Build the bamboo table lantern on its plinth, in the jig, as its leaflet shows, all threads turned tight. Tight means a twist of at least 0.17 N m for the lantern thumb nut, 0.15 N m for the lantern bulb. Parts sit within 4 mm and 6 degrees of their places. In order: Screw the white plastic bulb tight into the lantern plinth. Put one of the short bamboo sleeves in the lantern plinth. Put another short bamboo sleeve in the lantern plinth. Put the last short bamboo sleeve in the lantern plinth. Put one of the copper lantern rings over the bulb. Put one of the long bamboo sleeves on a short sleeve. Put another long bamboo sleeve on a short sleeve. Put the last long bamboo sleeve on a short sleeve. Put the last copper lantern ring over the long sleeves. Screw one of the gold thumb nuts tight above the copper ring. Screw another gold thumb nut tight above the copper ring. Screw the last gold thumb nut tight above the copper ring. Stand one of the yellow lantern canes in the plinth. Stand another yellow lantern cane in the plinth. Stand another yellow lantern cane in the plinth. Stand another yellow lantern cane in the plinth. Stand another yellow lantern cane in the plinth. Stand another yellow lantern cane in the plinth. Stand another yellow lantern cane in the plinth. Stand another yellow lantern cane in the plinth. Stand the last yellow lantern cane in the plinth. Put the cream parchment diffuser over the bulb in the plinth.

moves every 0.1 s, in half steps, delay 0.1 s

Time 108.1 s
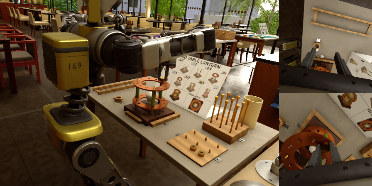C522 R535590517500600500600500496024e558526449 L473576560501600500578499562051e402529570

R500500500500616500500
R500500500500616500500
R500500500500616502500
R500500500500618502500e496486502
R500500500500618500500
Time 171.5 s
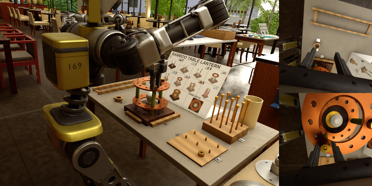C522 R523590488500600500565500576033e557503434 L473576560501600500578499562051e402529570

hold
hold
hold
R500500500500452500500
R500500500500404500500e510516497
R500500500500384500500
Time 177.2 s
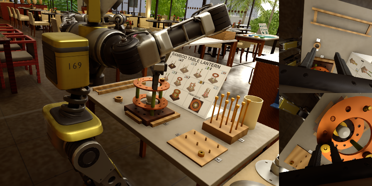C522 R523591488500600500513500599025e559507433 L473576560501600500578499562051e402529570

R500500502500610500490
R500500502500570500500
hold
R502500500500504500504
hold
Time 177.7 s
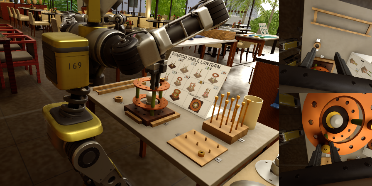C522 R523591488500600500561500579023e558503434 L473576560501600500578499562051e402529569

hold
hold
hold
R502500500500502500510
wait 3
R500488498
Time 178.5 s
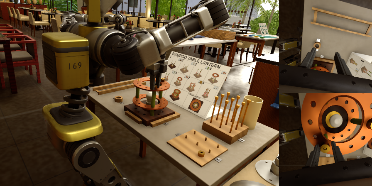C522 R523591488500600500562500579033e558503433 L473576560501600500578499562051e402529570

R500466498
R510458483500490500500
R526472461500476500500
R543492438500452500500
R554510423500424500500
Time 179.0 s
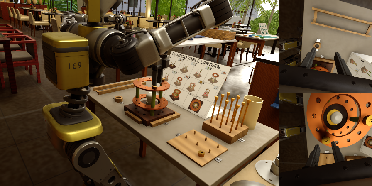C522 R526584484500600500555500584033e559501426 L473576560501600500578499562051e402529569

R557524415500408500500
R557532414498402500500e513542393
R557536415498400500503e503544394
R557538417500400498500
R555540417500400500500e485566390
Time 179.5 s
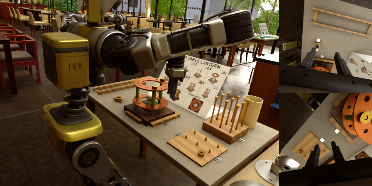C522 R542591460500600500469500595036e563515391 L473576560501600500578499562051e402529569

R555542417500400500500e475574395
R555546419500400498500
R554548423500402498500
R552550425498404498500
R550550427498404498503
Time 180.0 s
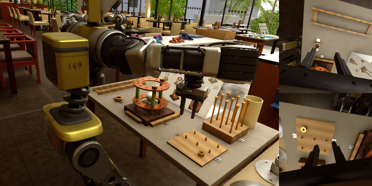C522 R557603438500600500406499534036e554531367 L473576560501600500578499562051e402529570

R547554431500410500500
R545560436500426500500
R535562449500446498500
R519554472500472498500
R507540491e505506507
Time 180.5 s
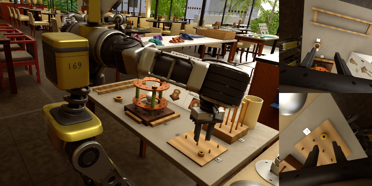C522 R568619422500600500405500469039e547537358 L473576560501600500578499562051e402529569

R502520500e505504507
R500506500500500500500e500504502
Re498500502
hold
hold
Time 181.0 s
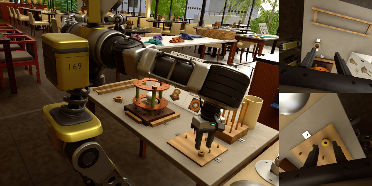C522 R568623421500600500405500468039e547538359 L473576560501600500578499562051e402529570

R500522500
R498542502
R498544502
R500532500e509508513
R500516500e501508506
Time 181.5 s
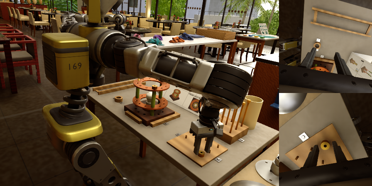C522 R568630422500600500405500468039e551538362 L473576560501600500578499562051e402529570

R500504500
hold
R500500500500500500461
hold
hold
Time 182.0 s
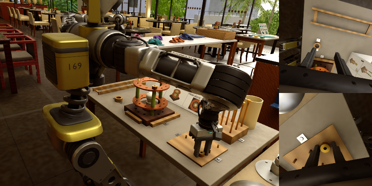C522 R568631422500600500405500468023e551539363 L473576560501600500578499562051e402529570

hold
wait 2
R498472504500498500500
R495444510500494500500
R481426526500476500500
R467422545500454500500
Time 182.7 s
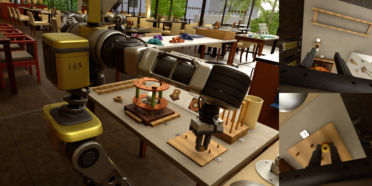C522 R567624423500600500407500464023e549538361 L473576560501600500578499562051e402529570

R458426560498432500500
R453434567498416500500
R448440573500410500500
R448444575500410500500
R446448577500410502500
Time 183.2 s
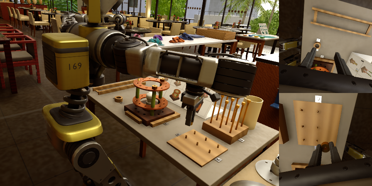C522 R554604442501600500460500408023e558533372 L473576560501600500578499562051e402529570

R445450579500408502500
R444452579500408500500
R443454581500410500500
R443456581500410502500
R443458581502410502500e511466608
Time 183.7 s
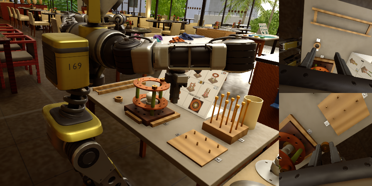C522 R538591464500600499543499409023e567525399 L473576560501600500578499562051e402529570

R443460583502410500500e503466609
R443462583502408500500e495474608
R443464583500408500500e489482605
R441464582500410500500e481486605
R441468584500410500500e473490604
